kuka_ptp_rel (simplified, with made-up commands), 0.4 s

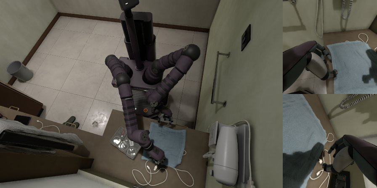R joints -48 71 -38 60 -113 -34 73, 728 283 77, 48 -2 -88, 9 100 2, 23, tips 15 15 140, 15 70 141, 6 35 80, -9 32 70, -22 32 63. L joints 68 18 79 131 89 -72 -14, 476 301 78, 53 -2 -85, 9 -99 8, 24, tips 15 -14 140, 15 -71 141, 7 -35 80, -9 -32 70, -22 -32 63. Torso joints 372. Camera 743 312 1176, -39 -18 -90, -20 97 -11

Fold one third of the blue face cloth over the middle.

R: PTP_REL {A1 -1.71, A2 9.16, A3 3.07, A4 -10.67, A5 1.71, A6 8.77, A7 -7.40}
L: PTP_REL {A1 12.64, A2 -0.37, A3 -1.51, A4 -4.02, A5 -7.33, A6 12.37, A7 -9.56}
L: GRIP(23.7)
